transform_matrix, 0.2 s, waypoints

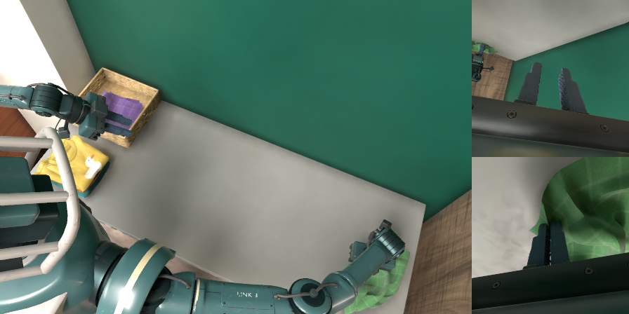R 390 -675 794, -1 0 -100, 16 -99 0, 4. L 415 61 1023, 38 -65 -66, 86 50 0, 25. Base. Camera -15 -396 1911, 46 15 -88, 39 -92 5
right matrix: 0.988 0.157 -0.007 0.390 0.157 -0.988 -0.004 -0.675 -0.007 0.003 -1.000 0.794; gripper: 0.004
left matrix: -0.335 0.864 0.376 0.415 0.570 0.503 -0.649 0.061 -0.750 -0.003 -0.661 1.023; gripper: 0.025
base: 0.000 0.000 0.000

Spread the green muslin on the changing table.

right matrix: 0.987 0.157 -0.008 0.390 0.157 -0.988 -0.002 -0.675 -0.009 0.001 -1.000 0.791; gripper: 0.000
left matrix: -0.335 0.864 0.376 0.415 0.571 0.503 -0.649 0.060 -0.750 -0.003 -0.662 1.022
